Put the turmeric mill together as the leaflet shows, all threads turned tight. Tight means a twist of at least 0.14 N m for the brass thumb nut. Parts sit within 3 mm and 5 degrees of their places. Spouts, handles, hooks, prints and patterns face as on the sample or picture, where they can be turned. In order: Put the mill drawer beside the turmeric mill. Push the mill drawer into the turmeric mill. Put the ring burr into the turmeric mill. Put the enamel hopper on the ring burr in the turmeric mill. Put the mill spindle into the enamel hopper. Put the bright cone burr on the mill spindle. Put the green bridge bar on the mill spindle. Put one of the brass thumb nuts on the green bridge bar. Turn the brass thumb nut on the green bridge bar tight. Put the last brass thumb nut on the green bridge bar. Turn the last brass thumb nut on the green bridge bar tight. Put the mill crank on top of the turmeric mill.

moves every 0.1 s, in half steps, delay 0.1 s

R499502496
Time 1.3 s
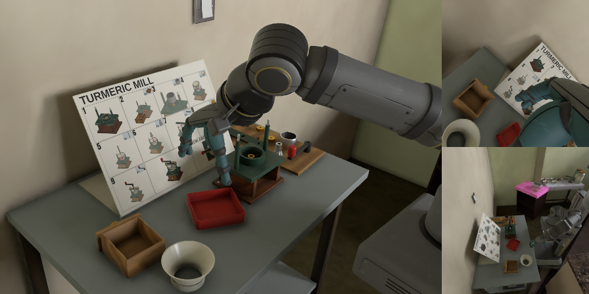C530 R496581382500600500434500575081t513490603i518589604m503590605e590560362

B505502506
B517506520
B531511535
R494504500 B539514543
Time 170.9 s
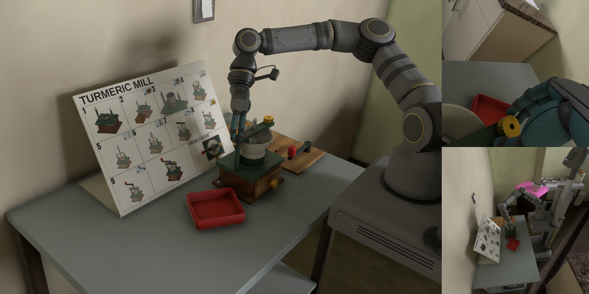C530 R515614470500600500480500402026t513521604i518558605m503560605e595563502

Rt501513497i500492498m500496499
R499500496500504500500t502519494i499488496m501495498
R499498496500540500500
R499498496500584500500t502519494i499488497m500495499e566450491
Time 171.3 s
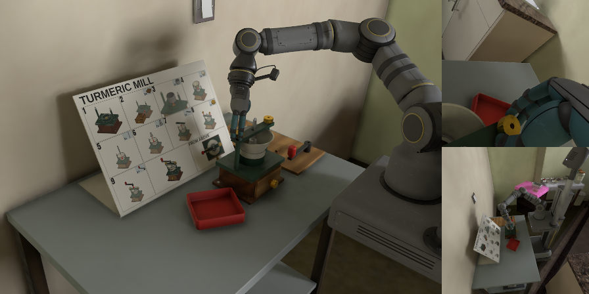C530 R514614470500600500480500402019t513524604i518556605m503556604e595562502

R501498494500620500500
R500498497500636500500
R500500497500640500500i500488496
R500500497500640500500
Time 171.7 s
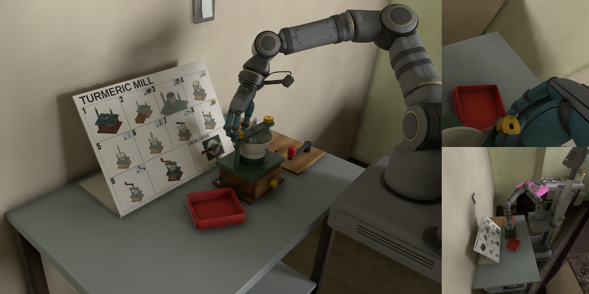C530 R515614470501600501424501435019t513524604i518555605m503555605e609545493

R500500497501630502500
R500502497501618502500
R502502499501606502500
R502498499501598502500
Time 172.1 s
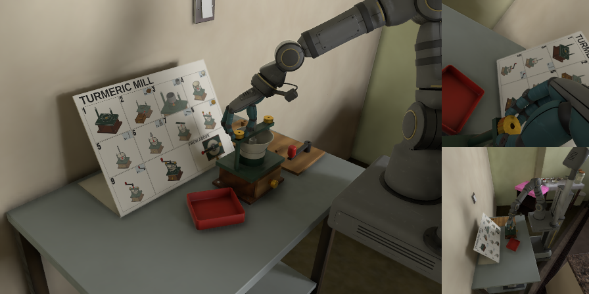C530 R515615470502600500400502501018t512524604i518555605m503555605e609530462

R502498499501590502500
R500498497501588502500
R499498498503598500500
R499498498504616502500
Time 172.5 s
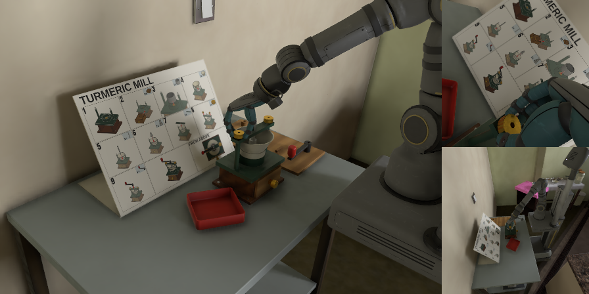C530 R515614470501600499413502550018t512525604i519556605m503556605e607529455

R498498501506630501500
R498498501506640501500
R500500500504644499500
R500500500504644499500
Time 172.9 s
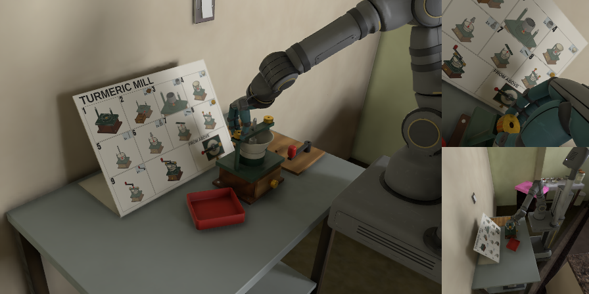C530 R514614470500600498468502595018t513525604i519556605m503555605e593535461

R502500499504644499500
R502500499503642498500t503518494
R503500498503616498500t501509498i499494499m500498500
R503500498503576498500t500501500i500501500m500501500
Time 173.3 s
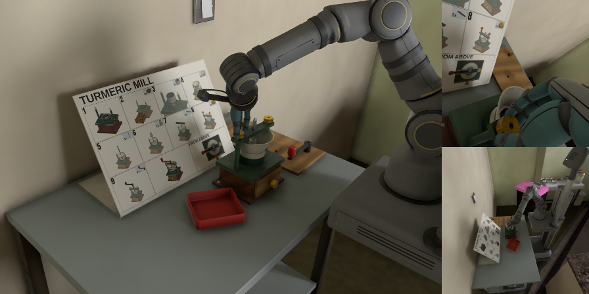C530 R514614470499600499546501589018t513524604i519555605m503554605e577545463

R503500498502538499500t500499500
Rt500499500i500502500m500502500
Rt500499499i500503500m500503500
Rt500498499i500504500m500504500
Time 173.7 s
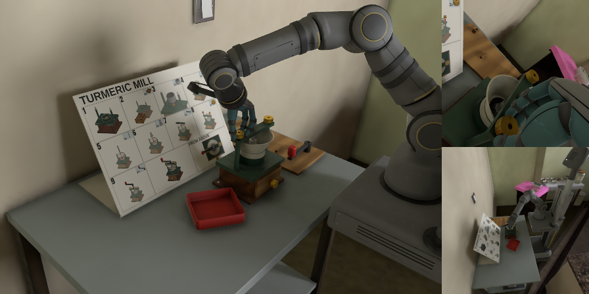C530 R515614470500600500566500575023t513521605i518557605m503556605e574547463

Rt500496499m500504500
Rm500504500
R500500497500490500500t500498500i499501500
R500500497500452500500e526478505
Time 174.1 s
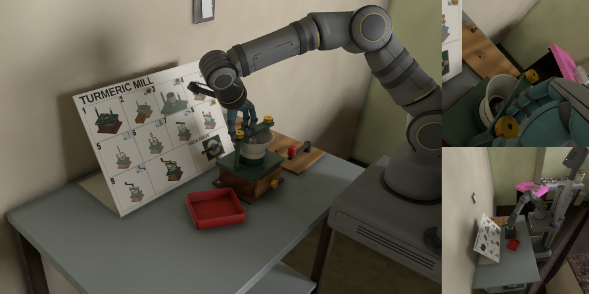C530 R515614470500600500566500575031t513517604i518561605m503561605e574547463

R500500497500408500500
R500498497500376500500i500501500
R500498497500362500500
R500498497502358499500
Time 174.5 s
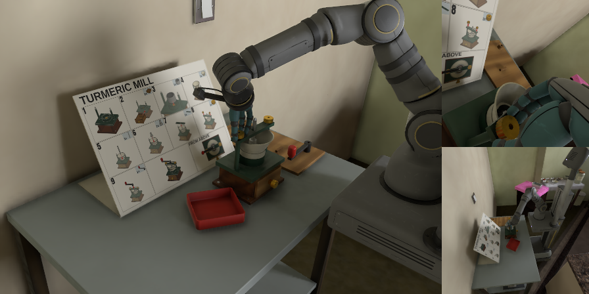C530 R514614470500600500532500595032t513517604i518561605m503562605e581542463

R500500497502356499500
R502500496502356499500
R502500496500360500500
R501500494500378500500
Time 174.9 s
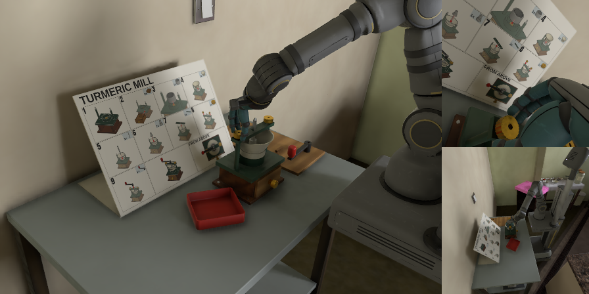C530 R514614470501600500453501588032t513517604i518562605m503562605e598532459

R499498496500396503500
R498498497500412503500
R497496500500416503500e514500519
R497498502501418502500
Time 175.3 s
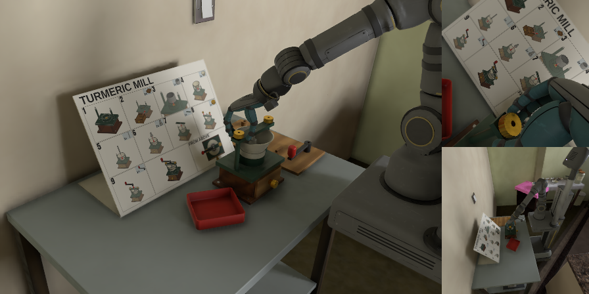C530 R515615470502600499408502538032t513517604i518562605m503562605e608529454

R497498502500416503500
R497496500500410503500
R499494498500394503500e514560674
R499494498500376503500
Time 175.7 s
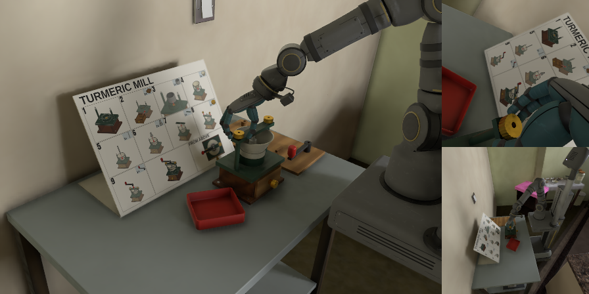C530 R515615470502600500400502491032t513517604i518562605m503562605e609533471

R500496500500364503500
R501500502498358501500
R500504500498356501500
R500506500498366501500
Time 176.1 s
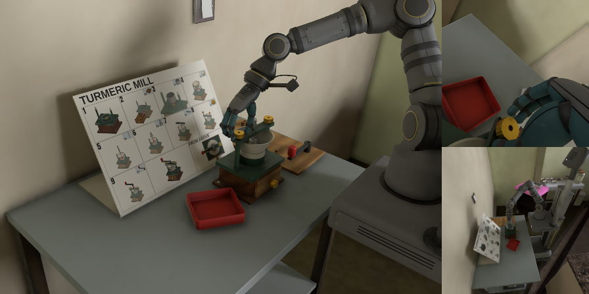C530 R514613470500600501434501425032t513517604i518562605m503562605e604552497

R502506499497406500500
R503504498499448498500
hold
Rt500502500i500497500m500497500
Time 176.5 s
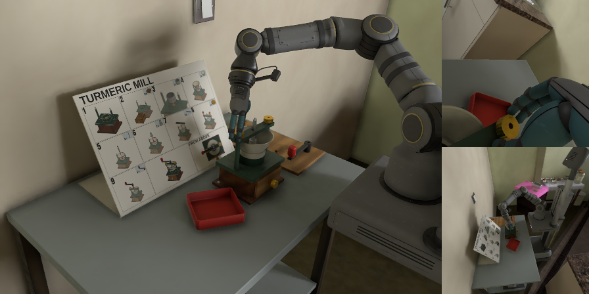C530 R514614470500600500479500402032t513517604i518562605m503562605e595561501

Rt500504500i500496500m500496500
Ri500496500m500496500
Rt500504500i500497500m500497500
Rt500499500i500501500m500501500
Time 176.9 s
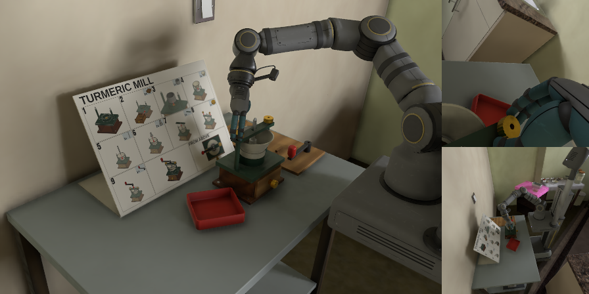C530 R515614470500600500480500402024t513521604i518557605m503557605e594561501

Rt500504500i500497500m500499500
Rt499501500i500499500
Rt500504499i500497499
Rt501511497i500493498m500497499
Rt501509498i500494498
R500500497500510500500t500507499i500495499
R499498496501550502500t500507499
R499498496501592502500t500510498i499494499m501497500
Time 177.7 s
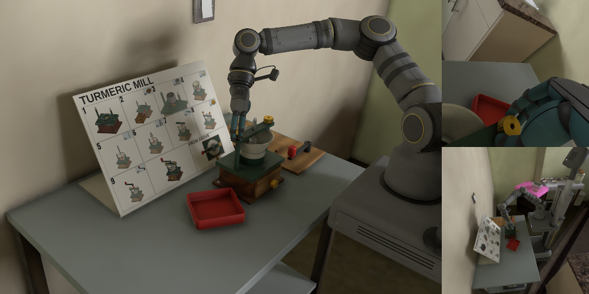C530 R515614470500600500479500402020t513523604i518555605m503556604e595561501

R500498497501624502500t501512496i499492498m501497499
R500500497500638500500
R500500497500642500500t501514496i499491498m500496499
R499500498498638501500t501516495i499490497
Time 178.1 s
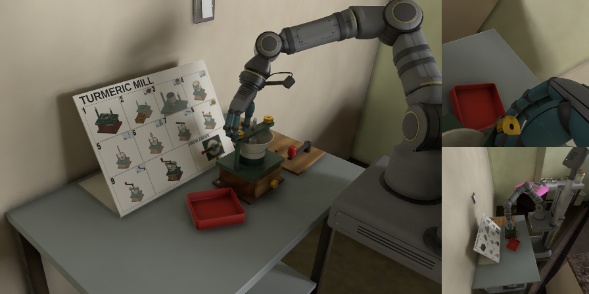C530 R515614470500600501428501430019t513523604i518555605m504555605e607547494

R499502498501624502500t502517494i499489496m500495498
R500502500501608502500
R500500500501594502500t503519494i500487496m500493498
R503498500501588502500
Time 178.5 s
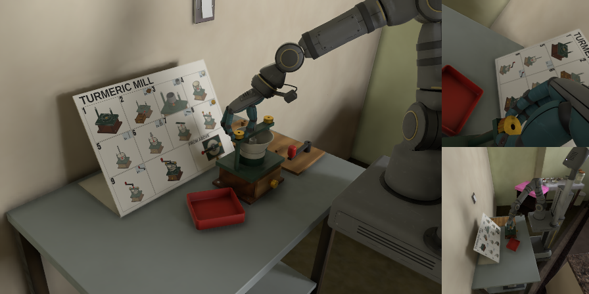C530 R514615470501600500400501495018t513524604i517554605m503555604e609531466

R502498499501584502500
R502498499501582502500
R502500499503590500500
R500500500503608500500
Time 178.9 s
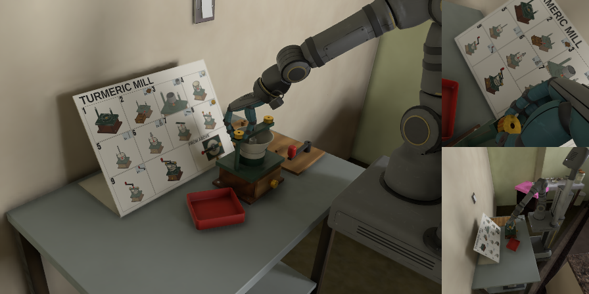C530 R515614470501600499409501542018t514525604i519555605m503555605e608529454

R500500500504626499500
R500500500504638499500t501517494m501492497
R500500500504642499500
R500500500504644499500
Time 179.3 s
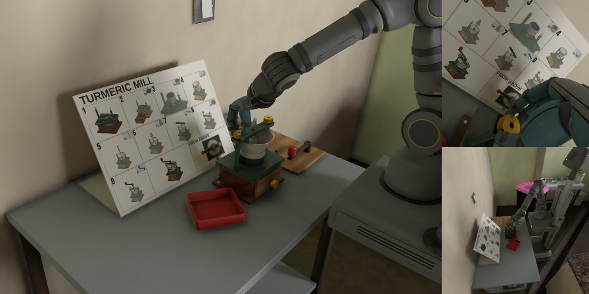C530 R514614470500600498462502593018t514525604i519555605m503555605e594534460

R502500499504644499500
R503500498503644498500
R503500498503626498500t500512497i499493498m500496499
R503500498503588498500t500502500i500499500m500499500
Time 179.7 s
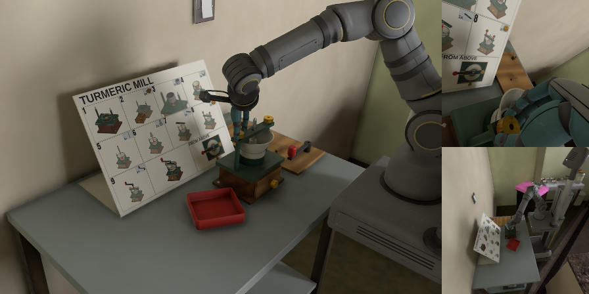C530 R514614470499600499532501595018t514524604i519554605m504554605e581542462

R504500495502548499500t501500500i500501500m500501500
Rt501499500i500502500m500502500
Ri500502500m500503500
R500500497t500498500i500503500m500503500
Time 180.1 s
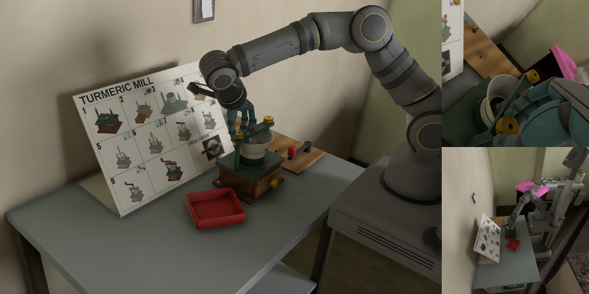C530 R514614470500600500566500575022t514521605i519556605m503555605e574547462

Rt499496500i500505500m500505500
Rt498495500i499505500
Rt498497500i499503500
R500500497500496500500t499499500
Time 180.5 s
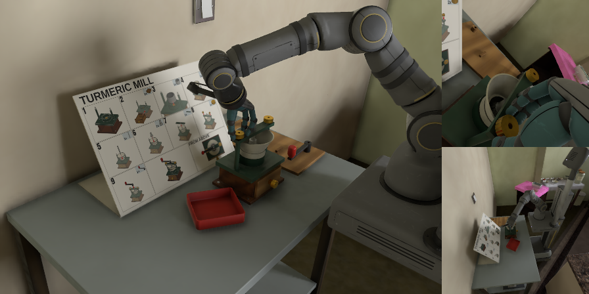C530 R515614470500600500566500575030t514518605i519561605m503560605e574548462

R500500497500464500500
R499500498500420500500e547460503
R500500497500384500500
R500500497500364500500
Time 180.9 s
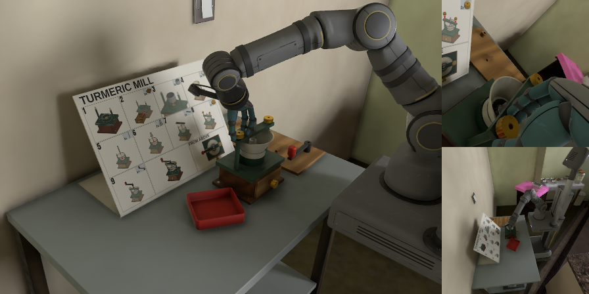C530 R514614470500600500546500589032t513517605i518562605m503561605e579543462

R500500497500358500500
R500500497501358502500
R501500494501358502500
R502500493500358500500
